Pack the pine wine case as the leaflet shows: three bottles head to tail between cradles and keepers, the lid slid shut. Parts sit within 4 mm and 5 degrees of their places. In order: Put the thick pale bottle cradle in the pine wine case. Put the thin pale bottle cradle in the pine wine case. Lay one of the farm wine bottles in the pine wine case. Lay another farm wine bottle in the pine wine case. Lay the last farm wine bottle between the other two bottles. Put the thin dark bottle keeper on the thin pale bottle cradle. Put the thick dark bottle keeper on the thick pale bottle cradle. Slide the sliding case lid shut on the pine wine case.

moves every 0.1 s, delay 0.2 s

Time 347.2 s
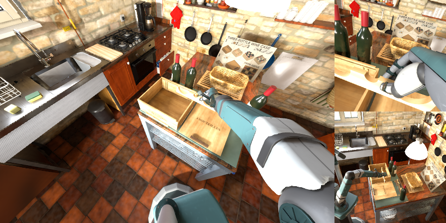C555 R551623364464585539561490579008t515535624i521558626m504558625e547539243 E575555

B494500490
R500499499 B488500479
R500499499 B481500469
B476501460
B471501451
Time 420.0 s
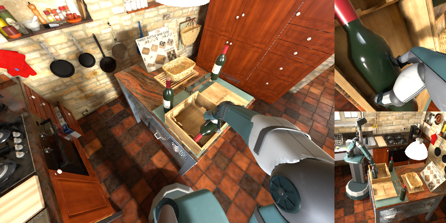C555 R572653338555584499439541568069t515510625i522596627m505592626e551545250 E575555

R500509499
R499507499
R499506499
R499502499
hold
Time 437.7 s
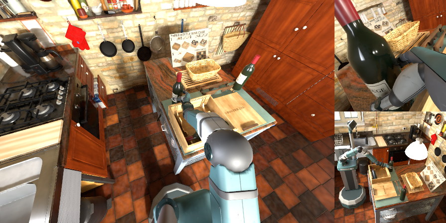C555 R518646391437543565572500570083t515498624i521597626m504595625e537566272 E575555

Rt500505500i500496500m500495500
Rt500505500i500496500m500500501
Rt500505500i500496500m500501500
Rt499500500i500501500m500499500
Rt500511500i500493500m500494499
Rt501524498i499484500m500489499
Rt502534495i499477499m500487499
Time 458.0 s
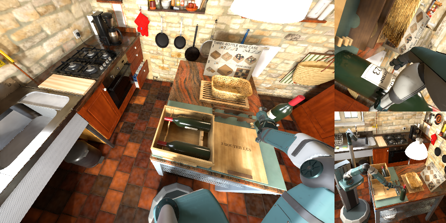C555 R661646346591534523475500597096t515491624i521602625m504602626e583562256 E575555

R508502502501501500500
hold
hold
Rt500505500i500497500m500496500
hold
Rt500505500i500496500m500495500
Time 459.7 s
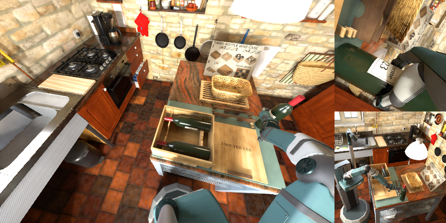C555 R665647347591534522477499597067t515508624i521590625m504590625e585565257 E575555

Rm500487499
Rt502534494i499477498m500486498
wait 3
R500493500
R500486500
R500475500
R499465500
R498457499t495534494m500488499
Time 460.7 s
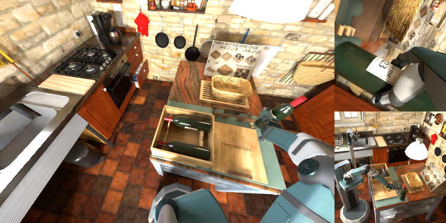C555 R665643347591535522477500597067t521507625i521589625m505589625e584563255 E575555

R499453499
R499451499t494534494
R498453498
R493455497t493534494
R486459497500499499500
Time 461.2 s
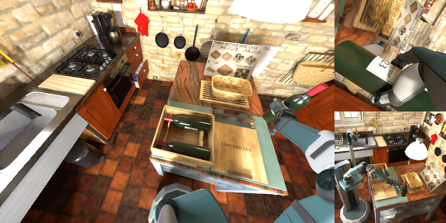C555 R664620347591535522477500597067t520507625i521589625m505589625e578552248 E575555

R473472495500497499500
R462486493500496500500
R457495492501496502500
R457497492502496503500t495534493i499477498
R457499492503497507500
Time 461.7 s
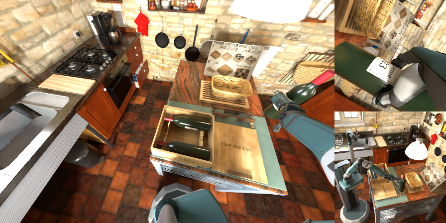C555 R649608344590535527471499596067t518508625i522589625m505589625e569542239 E575555

R458499492504499511500
R461499493504500513500
R462499494504500514500
R463499494504501515500
R463499494504501515500
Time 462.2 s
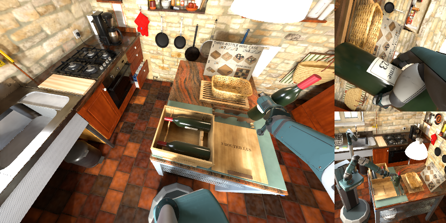C555 R627610341580550533470487594067t516507624i522589625m505589625e559536232 E575555

R462499493504501515500
R462499493504501515500
R462500494503501515500
R462500494503501515500
R462499494502501515500
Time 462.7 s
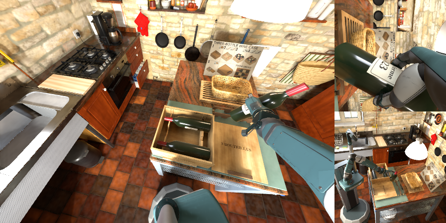C555 R606611338564568535477473594067t515507624i522588625m505589625e553532224 E575555

R462499493502501515500
R461499493502501515500
R461500494501501515500
R462499494501501515500t499535494i499480498
R462499493501501515500
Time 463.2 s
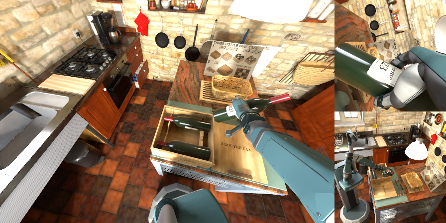C555 R585613334543583537488465593067t514506624i522588625m505589625e548530218 E575555

R461499494500501515500
R460500494499501516500t501535494
R460499494499502515500
R460500493499501515500
R460499493499502515500t503535494
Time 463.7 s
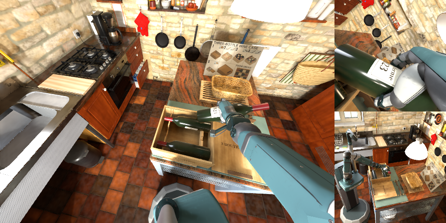C555 R564616331518592535501464593067t513506624i522588625m505589626e544529212 E575555

R460500493498502515500
R459500494498501515500
R458500494497501515500
R458499494497502515500
R458500493496502515500t504535494
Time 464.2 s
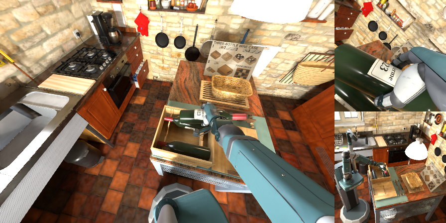C555 R541618328493595531513470595067t513506624i522588625m505589626e543529210 E575555

R459504493496502513500
R463509494496501512500
R473517496497501509500
R484524497498501505500t505536494
R493522498
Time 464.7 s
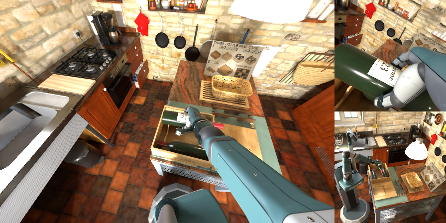C555 R521624325472593524522482596067t513506624i521588625m504589626e541529213 E575555

R497515498
R499506498500500500500
hold
hold
Rt506536494i499479498
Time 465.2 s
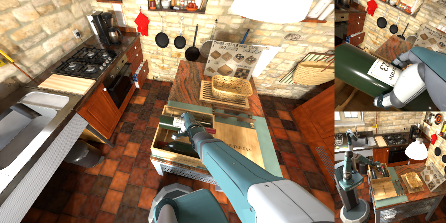C555 R519632324470593523523483596067t514506624i521588625m504589626e540530219 E575555

hold
R501498499499500500500
R502503499497501501500
R503509500497502501500
R502515500
R501518499499500500500
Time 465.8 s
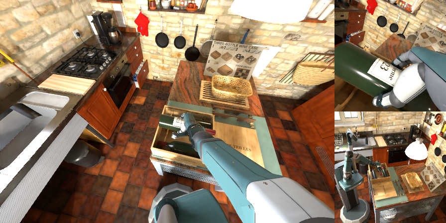C555 R519634324470593521524486596067t515506624i521588625m504588626e540531222 E575555

R500519498
R500519499
R501519499
R501518499
R501517499
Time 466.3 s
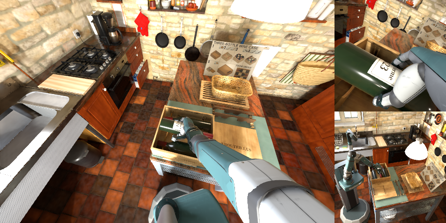C555 R519647325470593520524488596067t515506624i521588625m504588626e538534232 E575555

R500514499
R500511498
R500509498
R501507499
R501504499
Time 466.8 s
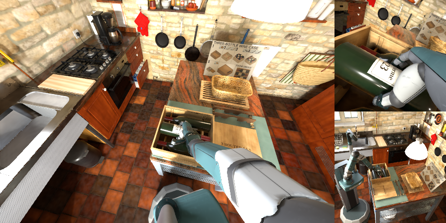C555 R519657325470593520524487596067t515506624i521588625m504588626e537538240 E575555

hold
hold
hold
R499502500t502527497i499485500m500492499
Rt501509500i500495500m500497500
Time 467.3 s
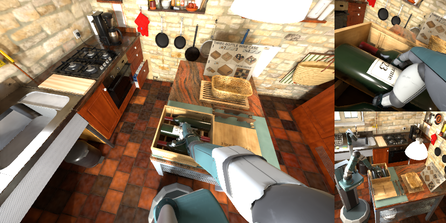C555 R520659325470593521524486596067t515506624i521588625m505588626e537539242 E575555

Rt500499500i500501500m500501500
Rt500497500i500503500m500504500
Rt500496500i500506500m499507500
Rt500495500i500504500m499509500
Rt500496499i500501500m498510499
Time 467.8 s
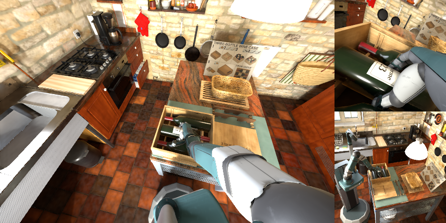C555 R520659325470593521524486596070t515503625i521589626m506587626e537539242 E575555

Rt500497499i500498500m498511499
Ri499500500m498502499
Rt501502500i500497500m499498499
Rt501506500i500496500m499497499
R499502499t501503500i500498500m500499500
R499497499t501501500i500501500
R499492499t501500500
